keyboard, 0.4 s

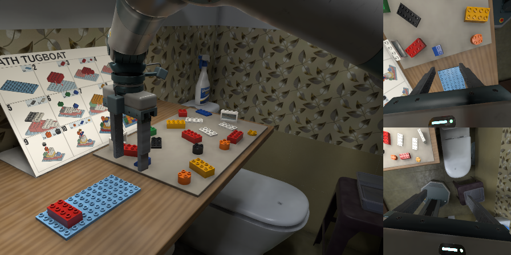R 470 63 955, 0 100 0, 73 0 68, 128. L -128 327 593, -1 100 -1, 77 0 -64, 77. Camera 385, 2 38 93, 100 -5 0

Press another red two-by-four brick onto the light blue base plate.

L> d52 f1 w82 e3
